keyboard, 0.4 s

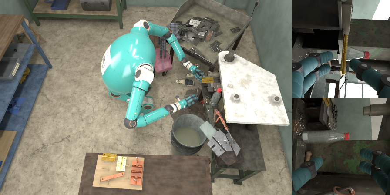R 343 1426 845, 88 18 44, 16 -98 7, 60, tips 0 -39 145, 12 38 147, -12 37 146. L 471 1536 1138, 65 8 -76, 5 -100 -6, 28, tips 0 22 146, 12 -21 146, -12 -25 147. Base. Camera 2167, -2 85 52, 100 2 0

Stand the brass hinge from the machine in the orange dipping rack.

R> x1 L> e1 x11 thumb 0 -8 -1 index 0 8 0 middle 0 4 0
